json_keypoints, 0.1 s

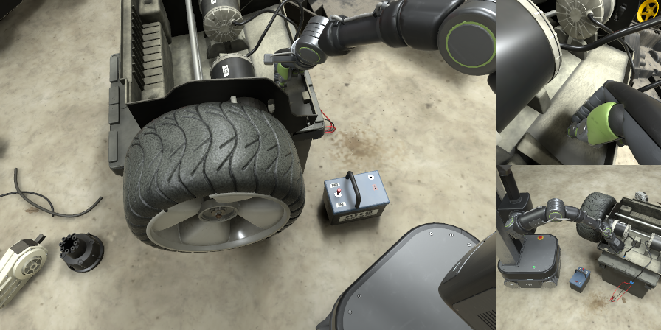R 642 -95 383, -4 32 -95, 85 -49 -20, 0, tips 16 40 113, 20 60 112, 6 50 70, -12 46 64, -26 44 58. Camera 172 295 1119, 42 -23 -88, -63 -77 -10
{"arm": {"points": [647.0, -133.2, 496.6, 633.8, -90.3, 384.9, 650.8, -100.1, 380.9], "thumb": [15.8, 40.3, 113.2], "index": [19.8, 60.1, 111.8], "middle": [5.8, 50.4, 70.2], "ring": [-12.2, 46.4, 63.6], "little": [-25.6, 43.8, 57.9]}}

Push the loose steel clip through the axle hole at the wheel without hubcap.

{"arm": {"points": [649.5, -132.0, 495.1, 632.7, -91.3, 383.0, 650.4, -100.5, 378.9], "thumb": [15.6, 39.5, 113.0], "index": [18.8, 62.1, 111.8], "middle": [5.8, 50.6, 69.6], "ring": [-12.2, 46.2, 63.7], "little": [-25.5, 43.9, 57.3]}}
